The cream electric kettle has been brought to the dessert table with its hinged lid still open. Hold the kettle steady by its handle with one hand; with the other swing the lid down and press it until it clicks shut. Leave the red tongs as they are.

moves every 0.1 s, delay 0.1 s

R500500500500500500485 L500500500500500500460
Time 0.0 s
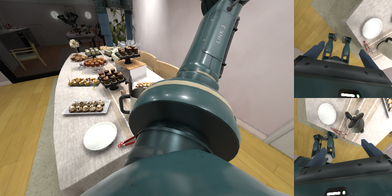C539 R478515346500600499536501593110e547488335 L425540262500600500537500593110e409498189

R498502500501502500500 L500501502501501500460
R496506501502506500500 L501502504502502501460
R493511502503510500500 L501503507504503502460
R490514503504514500500 L502504510505505503460
R488516503504516500500 L502504512506506503460
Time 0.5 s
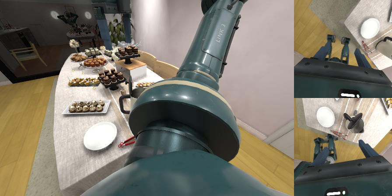C539 R476519346501600503546497589095e547488335 L425541264498600504540497592073e409498189

R488517504505517500500 L502505513507506503460
R488518504505518499500 L502505513507506503460
R488518504505518500500e489497503 L502505513507506503460
R487518505505518500500e488499505 L502505513507506503460
R488518506505517500500e487501507 L503505513507506503467
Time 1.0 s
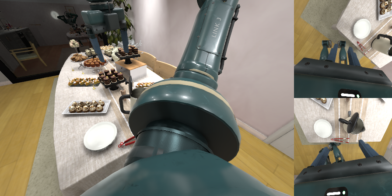C539 R469528348504599511572489568095e542484334 L426544271494598517551488585028e408500190

R488518505505517500500e486499506 L503505513507507503500
R488518505505518500500e485498504 L502505513507507503500
R489517505506518500500e484500506 L502505513507506503500
R489518505505517500500e483502508 L503505513507506503500
R489518506505517500500e483503509 L503505513507506504500
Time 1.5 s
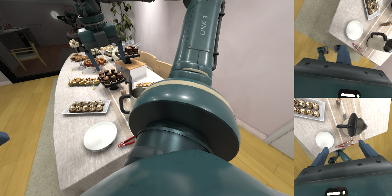C539 R463538351510598519590483539095e534484337 L428546278491595531561481577000e407502191

R490518506505518500500e482504508 L503505513507506504500
R490518506505518500500e482505509 L503505512507506503500
R490518506505518500500e480502506 L503504512506506503500
R490519506505517500500e480503506 L502504513506506503500
R491519506506517500500e480505507 L503505513507507503500
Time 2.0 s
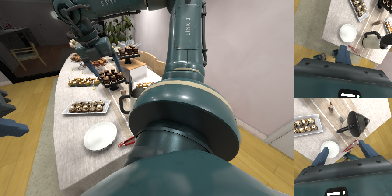C539 R458548354518596523598480505095e523485341 L430549285489589543571477566000e406505192

R491519506505518500500e481508508 L503505513507507503500
R492519506505518500500e481509508 L502505513507506503500
R492519506505518500500e480507505 L503505513507506503500
R493519507505517500500e481509507 L504504512507506503500
R493519506505517500500e482510507 L503504512507506503500
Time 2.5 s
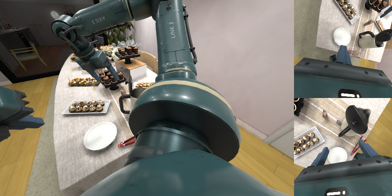C539 R453559358527593525594480471095e512489344 L431551292490582556580473554000e404509193

R494520506505518500500e482510505 L503504513507506503500
R495520506506518500500e483512506 L503505513507506503500
R496520506505517500500e484512506 L503504512507506504500
R496520507505517500500e484509503 L503504512507506504500
R497520506505517500500e485513505 L503504513507507503500
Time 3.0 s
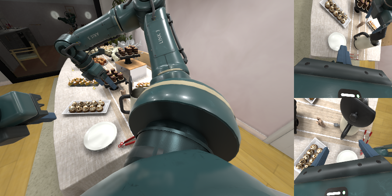C539 R450570361536590523578484440095e503495348 L433554299492574567587472541000e403513195

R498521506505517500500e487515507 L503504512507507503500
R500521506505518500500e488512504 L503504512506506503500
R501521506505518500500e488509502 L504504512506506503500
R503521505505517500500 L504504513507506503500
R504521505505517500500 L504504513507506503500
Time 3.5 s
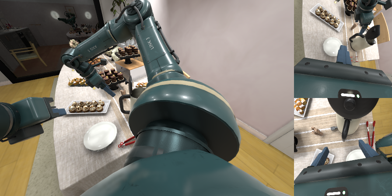C539 R450581364544588518554490416095e495501350 L435556306497565576593473526000e401518197

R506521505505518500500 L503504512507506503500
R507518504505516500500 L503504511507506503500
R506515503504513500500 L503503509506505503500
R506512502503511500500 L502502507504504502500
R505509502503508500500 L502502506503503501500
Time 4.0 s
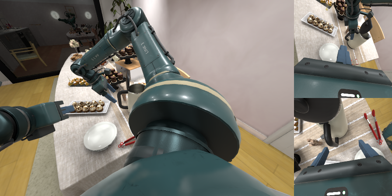C539 R453591366549586512527498404095e491505351 L437558311502555583596476513000e401524199

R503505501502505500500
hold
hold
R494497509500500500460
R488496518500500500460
